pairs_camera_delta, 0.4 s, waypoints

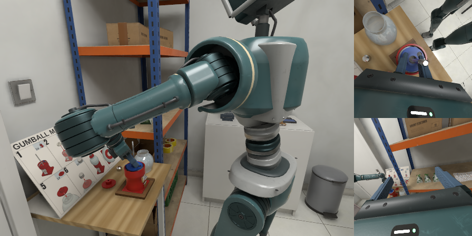R 235 -312 1013, -100 7 4, 2 -29 96, 110. L -177 183 775, 44 75 50, 49 26 -83, 27. Base. Camera 526, 0 -96 -30

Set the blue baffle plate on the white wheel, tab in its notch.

L: position x=+0 y=+4 z=+1 grip=-26 | base forward=-1 left=+0 turn_left=+0.0
